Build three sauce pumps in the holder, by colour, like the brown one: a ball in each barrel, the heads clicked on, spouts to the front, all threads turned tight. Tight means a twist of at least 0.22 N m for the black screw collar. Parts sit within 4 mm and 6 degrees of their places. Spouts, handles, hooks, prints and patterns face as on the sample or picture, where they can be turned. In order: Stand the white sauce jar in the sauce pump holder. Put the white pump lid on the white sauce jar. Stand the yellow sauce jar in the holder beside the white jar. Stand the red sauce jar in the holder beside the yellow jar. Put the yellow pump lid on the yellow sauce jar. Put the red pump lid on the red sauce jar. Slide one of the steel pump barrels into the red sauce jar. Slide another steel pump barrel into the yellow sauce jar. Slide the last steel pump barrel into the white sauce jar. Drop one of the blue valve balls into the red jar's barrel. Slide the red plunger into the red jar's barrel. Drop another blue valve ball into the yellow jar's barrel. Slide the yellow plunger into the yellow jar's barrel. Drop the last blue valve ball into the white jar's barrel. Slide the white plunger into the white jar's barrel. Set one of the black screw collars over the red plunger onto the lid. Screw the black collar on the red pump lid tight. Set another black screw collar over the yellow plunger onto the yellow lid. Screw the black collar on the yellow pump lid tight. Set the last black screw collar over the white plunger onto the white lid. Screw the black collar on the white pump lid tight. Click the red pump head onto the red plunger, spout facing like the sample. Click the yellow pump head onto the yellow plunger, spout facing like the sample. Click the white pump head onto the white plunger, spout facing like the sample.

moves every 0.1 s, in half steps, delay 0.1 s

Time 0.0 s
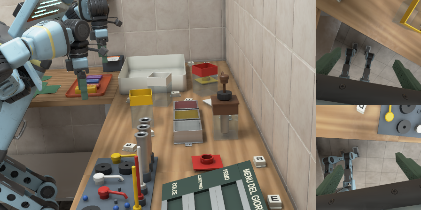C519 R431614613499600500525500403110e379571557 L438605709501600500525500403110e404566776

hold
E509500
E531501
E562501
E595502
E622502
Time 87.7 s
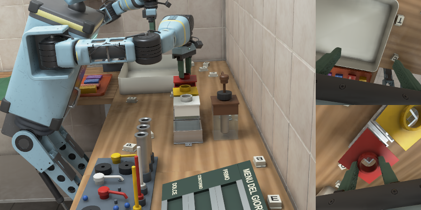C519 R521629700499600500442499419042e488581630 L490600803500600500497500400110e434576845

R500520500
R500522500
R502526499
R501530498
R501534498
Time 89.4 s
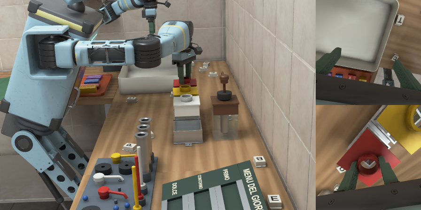C519 R521633700500600500441500419042e488584630 L490600803500600500497500400110e434576845

hold
hold
R500498500
R500482500
R499462496
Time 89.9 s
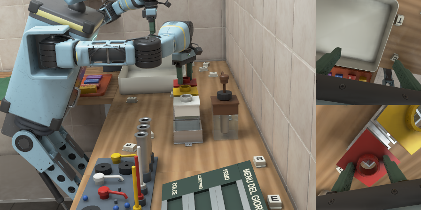C519 R521633700499600500441499419060e488583630 L490600803500600500497500400110e434576845

R493442481501502502500
R485434463501504502496
R476452432500504500500
R467480407500504500500
R464496396500506500500
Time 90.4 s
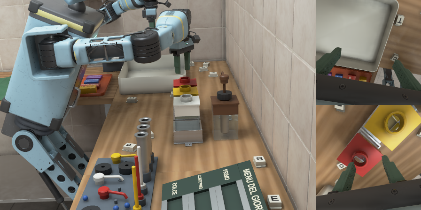C519 R518620689500600500439499421056e485577616 L490600803500600500497500400110e434576845

R464500396
R465500398500504500500e453498401
R463500398501506502500e449502409
R463500398501506502500e442504413
R465502398498504501500
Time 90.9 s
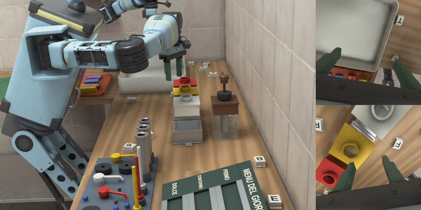C519 R508619660500600500435500424056e472579589 L490600803500600500497500400110e434576845

R465500398498504501500
R462502396501506502500
R463500398
R464500396500504500500
R465500398498506501500
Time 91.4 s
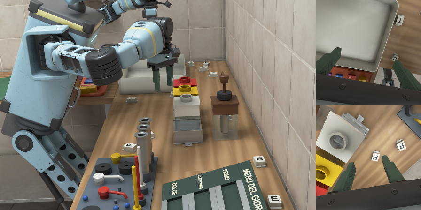C519 R498619631500600501432500426056e450580569 L490600803500600500497500400110e434576845

R462500396498506501500
R462500396500504500500
R465500398500504500500
R466500402498506501500
R468500411
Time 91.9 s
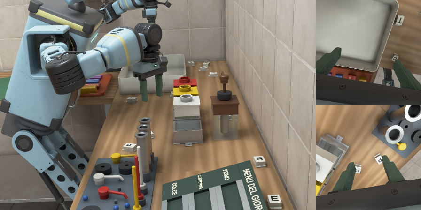C519 R488619603500600500429500430056e424580558 L490600802500600500497500400110e434576845

R474500430500504500500
R483500455
R493500477
hold
hold
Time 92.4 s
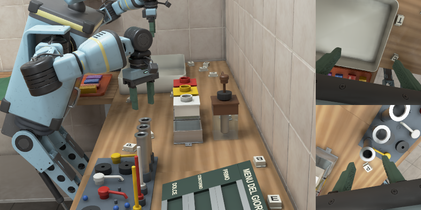C519 R483619589500600500427500431056e414580557 L490600803500600500497500400110e434576845

hold
R501518502
R501538504
R502550501
R502554501
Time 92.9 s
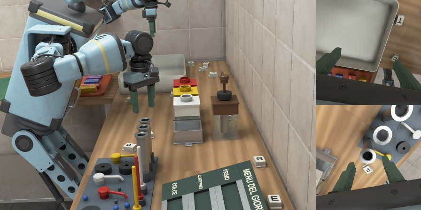C519 R484624590500600500427500431056e414581557 L490600803500600500497500400110e434576845

R501542502
R501526502
R500512500
R500504500
hold
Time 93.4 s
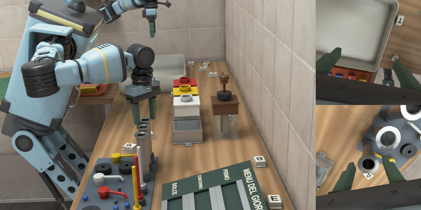C519 R484632590500600500427500431056e414581557 L490600803500600500497500400110e434576845

hold
R500500500498500501460
R500500500498500501460
R500500500500500500460
R500500500500500500490
R500500500500500500490
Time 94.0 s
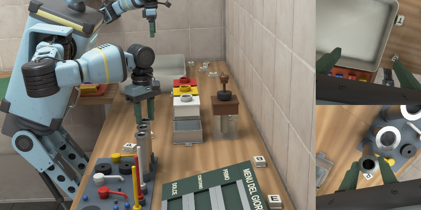C519 R484632590500600500427500431040e414581557 L490600803500600500497500400110e434576845

R500500500500500500490
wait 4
R500482500
R500462500
R501442502502498499500
R501430502502496499500
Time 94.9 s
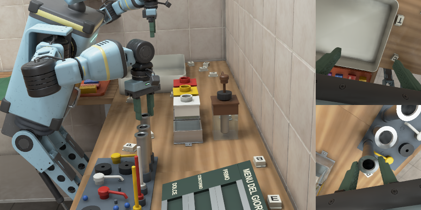C519 R484625590500600500428500431040e414581557 L490600803500600500497500400110e434576845

R500422508500492500500
R501422518500488500500
R504434543500484500500e539486505
R505446569500484500500e553484510
R505462590500484500500e565484515
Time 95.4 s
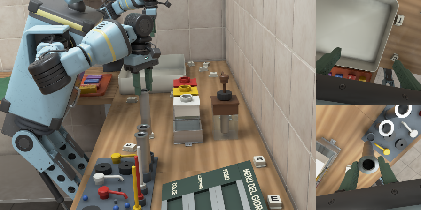C519 R484606599500600500436500423040e424578558 L490600802500600500497500400110e434575845

R504476603500482500500e573486521
R505480607500480500500e579484527
R507482606500482500500
R512482607502482499500e583472543
R518480605502482499500e578458548
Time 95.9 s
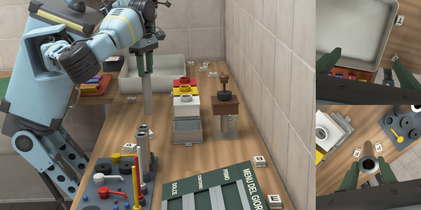C519 R486601628500600500451500413040e446572567 L490600802500600500497500400110e434576845

R525480603500482500500e575450558 Le500500500
R534480603500482500500e577456567
R537480600502482499500e573466573
R540482597502482499500e561458576
R546482595500482500500e557458584
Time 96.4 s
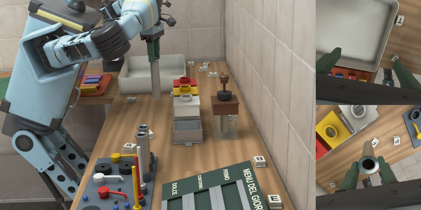C519 R495596656499600500466500406040e466560586 L490600803500600500497500400110e434576845

R549478592499482498500e554468588
R552480593499482498500e551480590
R552482589502482499500e545486593
R554482588502482499500e537486593
R556480588502482499500e524468597
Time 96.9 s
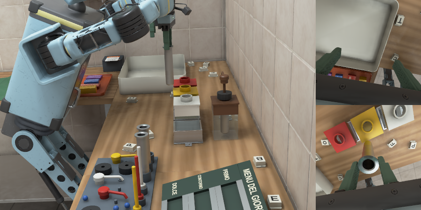C519 R509591681499600500483500401040e479554612 L490600803500600500497500400110e434576845

R557480584499482498500e515470596
R552482574499484498500e514486594
R541488555500488500500
R529492537502492499500
R515496516
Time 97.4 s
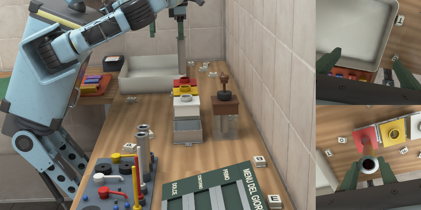C519 R521587700500600500496500400040e483550635 L490600803500600500497500400110e434576845

hold
R499498498500498500500
hold
R500498500500500500500
R500500500
R500510500
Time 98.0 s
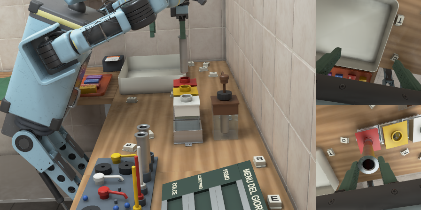C519 R521587700500600500497500400040e483550635 L490600803500600500497500400110e434576845

R499520498
R500524500
R500524500
R500524500
R500528500
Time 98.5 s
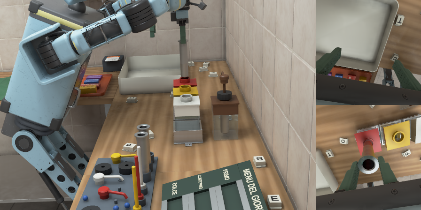C519 R521593700500600500497500400040e484554634 L490600803500600500497500400110e434576845

R500540500498500499500
R502554499
R499560498
R500560500
R500562500
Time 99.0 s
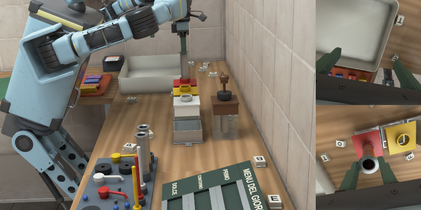C519 R521607700500600499497499400040e486561632 L490600803500600500497500400110e434576845

R500560500e505522496
R500558500
R501558498
R499550498498500501500
R500538500
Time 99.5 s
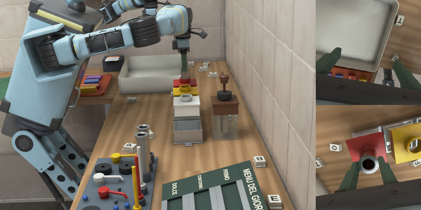C519 R521624700500600499497499400040e487568631 L490600803500600500497500400110e434576845

R501526502
R500520500
R499508498
R499502498
hold
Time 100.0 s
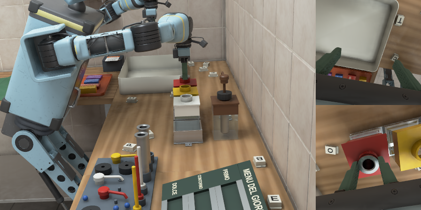C519 R521629700500600499497499400040e488570631 L490600803500600500497500400110e434576845

hold
R500498500
R500498500500500500512
hold
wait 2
R500498500
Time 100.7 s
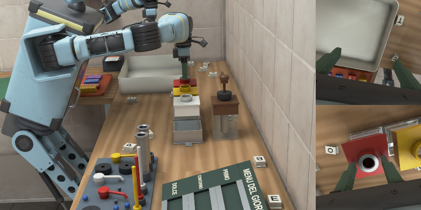C519 R521629700500600499497499400052e488570631 L490600803500600500497500400110e434576845

R499484498500502500500
R498468492500504500504
R487468462500508500500
R476480430500514500500
R472488408500516500500
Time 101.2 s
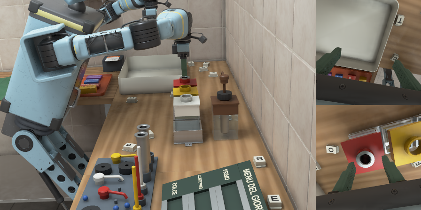C519 R520623694500600499492499400056e486567622 L490600803500600500497500400110e434576845

R470494401500518500500
R467496399500518500500e462494403
R467496399501518502500e454492405
R469496399501518502500
R469496399500518500500
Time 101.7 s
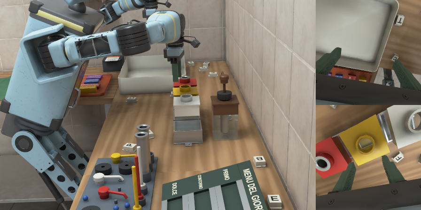C519 R511622667500600499475499403056e474566595 L490600803500600500497500400110e434576845

R467498399500518500500
R469496399500518500500
R470496401499518502500e430504429
R467498399499518502500e425506434
R467498399500518500500e420512438
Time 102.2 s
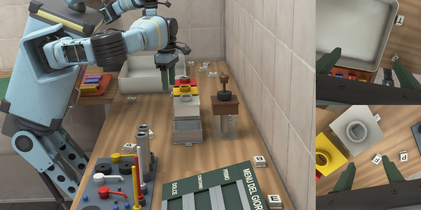C519 R503621639500600499459500409056e455568574 L490600803500600500497500400110e434576845

R467498399500518500500
R469496399500518500500
R470496401501518502500
R468496401501518502500
R467496399498518501500
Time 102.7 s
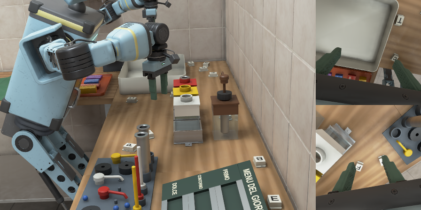C519 R494620611500600500444500417056e432574561 L490600803500600500497500400110e434576845

R467498399498518501500
R467498399500518500500
R469496405500516500500
R473496412500514500500
R479498433500512500500
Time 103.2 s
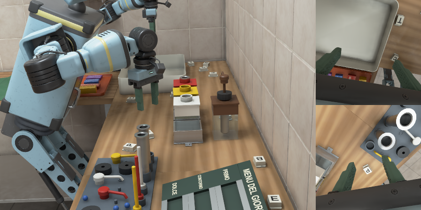C519 R486619583500600500431500428056e413579556 L490600803500600500497500400110e434576845

R485500454498508501500
R493500477498504501500
hold
hold
hold
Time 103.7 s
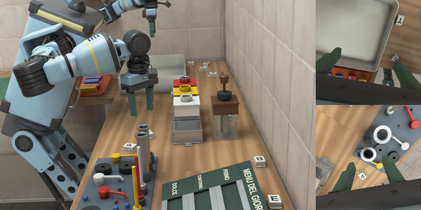C519 R483618575500600500427500431056e409580556 L490600803500600500497500400110e434576845

R500518500
R500538500
R500550500
R501554502
R501542502
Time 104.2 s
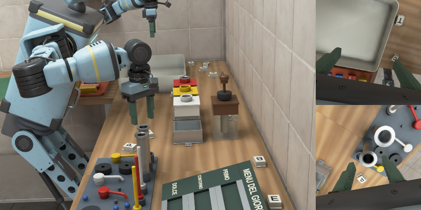C519 R483629575500600500427500431056e408581556 L490600803500600500497500400110e434576845

R500526500
R500512500
hold
hold
hold
R500500500500500500460
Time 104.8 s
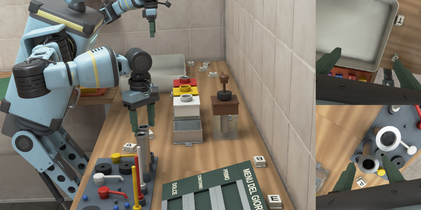C519 R483632575500600500427500431056e408582556 L490600803500600500497500400110e434576845

R500500500500500500460
R500500500500500500460
R500500500500500500490
R500500500500500500490
R500500500500500500490
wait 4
R500482500
R500464500
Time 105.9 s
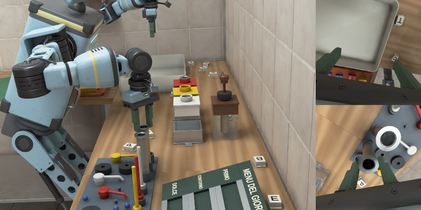C519 R483632575500600500427500431040e408581556 L490600803500600500497500400110e434576845

R501444502500498500500
R500430508500494500500
R503424524500490500500
R505430546500486500500
R506446571500482500500
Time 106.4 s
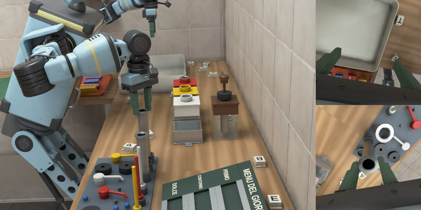C519 R483615579500600500431500428040e412579556 L490600802500600500497500400110e434576845

R507460590500480500500e545474506 Le501500502
R508468600500480500500e551468510 Le501500502
R510468601500482500500e559466516
R510470601501482502500
R514468600502480499500
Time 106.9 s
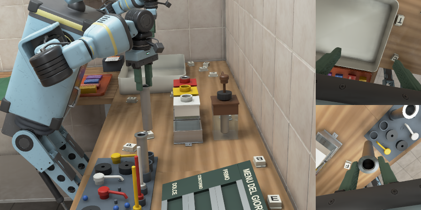C519 R485605604500600499445499416040e428571560 L490600803500600500497500400110e435577845

R520468600502480499500
R528470598500480500500
R535470594500480500500e581458550
R541468592502480499500e576458555
R548466588501480498500e574458564
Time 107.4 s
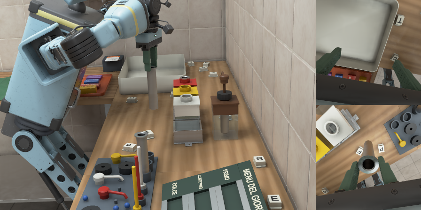C519 R492597631499600500462499407040e450560572 L490600803500600500497500400110e435577845

R554468587499480498500
R559470583500480500500
R564470577500480500500
R565470575499480498500
R565470575499482498500
